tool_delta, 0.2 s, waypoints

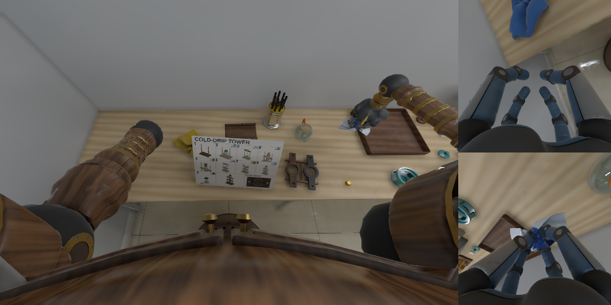R 663 748 530, 20 98 6, -2 -6 100, 0, tips 0 -5 181, 14 3 179, 0 12 181, -14 2 180. L -616 738 94, -32 87 36, 92 19 35, 38, tips 0 29 179, 29 0 179, 0 -29 179, -29 0 179. Base. Camera 951, 0 89 45, 100 0 0

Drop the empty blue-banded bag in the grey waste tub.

R499497501499497500500t500536475i458496467m500456462r544498465 L500500500t500500500i500500500m500500500r500500500 B500500500
